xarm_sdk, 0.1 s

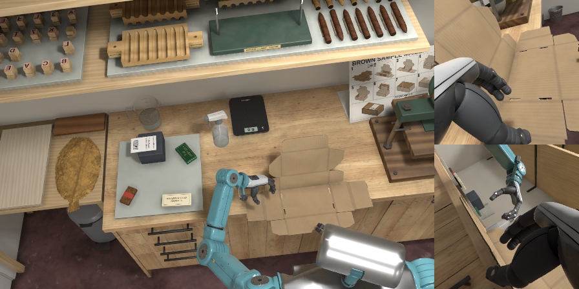R 343 -50 15, 65 39 -65, 34 61 71, 40, tips 15 20 125, 21 74 126, 4 74 125. L 492 163 93, -29 -23 -93, -53 85 -5, 60, tips 15 -9 124, 21 -84 125, 4 -84 125. Base. Camera -240 290 1676, 54 2 -84, -8 -99 -8
right.set_servo_cartesian([342.9, -49.9, 14.9, 132.1, 15.6, 134.7])
right.set_gripper_position(351)
right.move_thumb(15.4, 19.6, 124.7)
right.move_index(20.6, 74.1, 125.5)
right.move_middle(4.2, 74.2, 125.1)
left.set_servo_cartesian([492.2, 162.6, 93.0, -177.1, -21.2, -149.2])
left.set_gripper_position(529)
left.move_thumb(15.2, -9.4, 124.2)
left.move_index(20.9, -83.8, 125.1)
left.move_middle(4.0, -84.5, 125.2)
base.move(0.0, 0.0, 0.0)

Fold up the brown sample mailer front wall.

right.set_servo_cartesian([357.7, -51.3, 11.3, 128.6, 7.0, 134.5])
right.set_gripper_position(359)
right.move_thumb(15.5, 19.3, 124.8)
right.move_index(20.6, 74.3, 125.6)
left.set_servo_cartesian([494.7, 150.0, 92.6, -177.3, -15.9, -157.2])
left.set_gripper_position(531)
left.move_thumb(15.5, -9.0, 124.2)
left.move_index(20.9, -84.0, 125.1)
left.move_middle(4.0, -84.6, 125.1)
base.move(0.1, -0.1, 0.0)
